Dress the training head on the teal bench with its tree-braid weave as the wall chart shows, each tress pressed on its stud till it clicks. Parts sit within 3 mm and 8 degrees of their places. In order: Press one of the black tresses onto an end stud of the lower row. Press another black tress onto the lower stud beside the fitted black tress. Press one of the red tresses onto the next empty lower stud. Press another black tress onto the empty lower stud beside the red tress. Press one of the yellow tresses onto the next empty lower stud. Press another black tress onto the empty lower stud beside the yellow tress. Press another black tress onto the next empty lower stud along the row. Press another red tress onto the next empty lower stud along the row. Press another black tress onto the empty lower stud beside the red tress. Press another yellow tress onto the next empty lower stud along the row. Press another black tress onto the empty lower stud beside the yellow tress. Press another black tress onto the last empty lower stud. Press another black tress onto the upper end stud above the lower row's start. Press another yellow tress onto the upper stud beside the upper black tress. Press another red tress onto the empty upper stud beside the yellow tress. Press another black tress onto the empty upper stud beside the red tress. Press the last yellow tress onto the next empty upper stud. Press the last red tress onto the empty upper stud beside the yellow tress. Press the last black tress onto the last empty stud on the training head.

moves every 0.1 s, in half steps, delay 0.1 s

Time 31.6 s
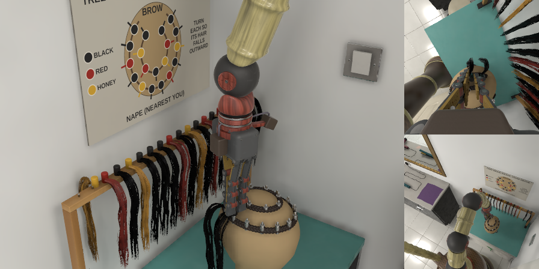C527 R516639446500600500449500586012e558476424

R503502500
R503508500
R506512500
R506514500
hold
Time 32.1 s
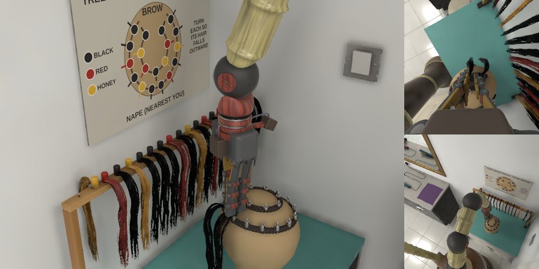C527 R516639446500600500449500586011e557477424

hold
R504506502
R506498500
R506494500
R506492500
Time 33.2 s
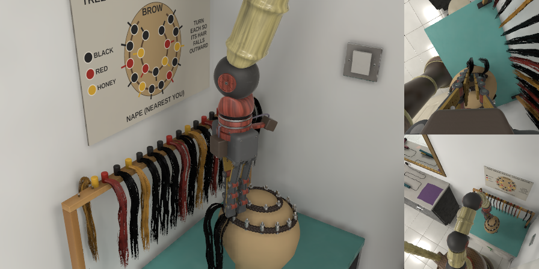C527 R516640446500600500449500586012e557476424

hold
hold
R503496500
hold
hold
hold
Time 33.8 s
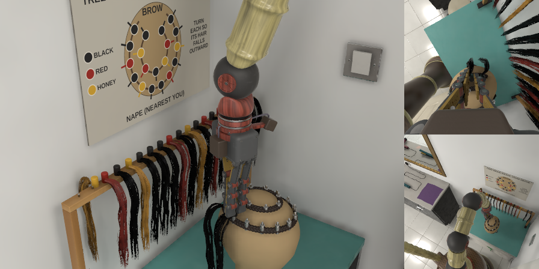C527 R516640446500600500449500586012e557476424

R503496500500500500510
R503496500500500500505
hold
hold
hold
R503488500
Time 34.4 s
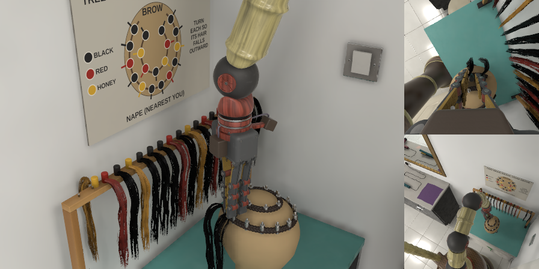C527 R516640446500600500449500586018e557477424

R504478502
R504464502500502500500
R501452504500506500503
R491438514500520500500
R477432528500536500500
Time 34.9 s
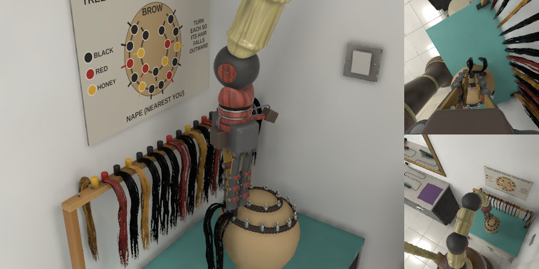C527 R516634447500600500450500587017e560472422

R459438547500552500500
R445446562500566500500
R436450572500576500500
R431450576500582500500
R433452575500582500500
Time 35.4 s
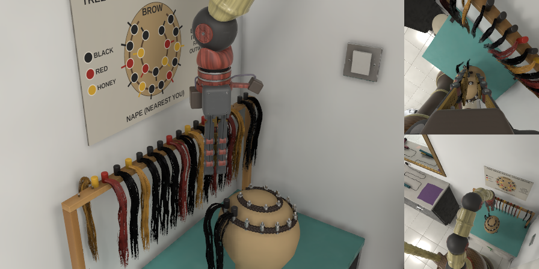C527 R505619459500600500495500600020e562468425

R434456571501576502500
R440466566501562502500
R448480559501548502500
R462494547501532502500
R474502534501518502500
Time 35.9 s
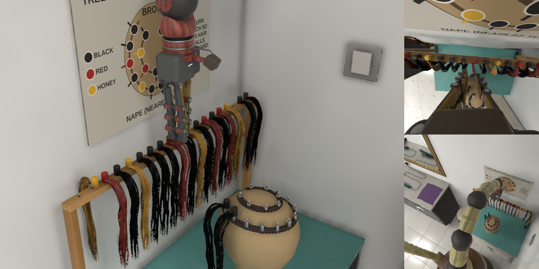C527 R488611476500600500553500585020e557475431

R487502519
R497500508
R500496503
hold
hold
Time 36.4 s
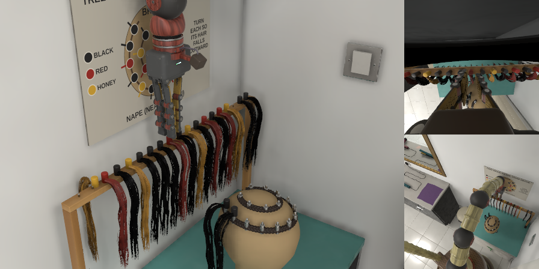C527 R484611481500600500559500580020e555479434

hold
hold
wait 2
R504500499
R504504499
R504508499
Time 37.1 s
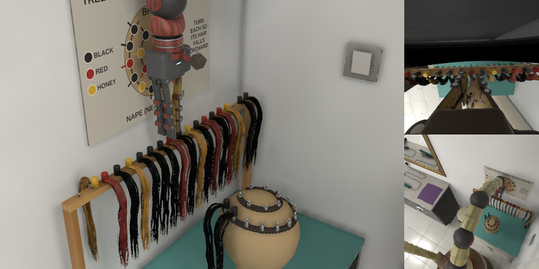C527 R484612481500600500559500581020e555480434

R503510500
R503510500
R503508500
R504502499
R504500499
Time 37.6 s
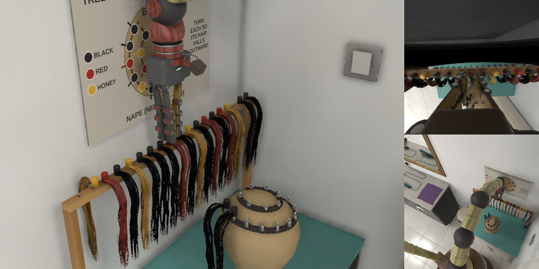C527 R484615481500600500559500581020e554482434

hold
hold
R503496500500500500480
hold
hold
hold
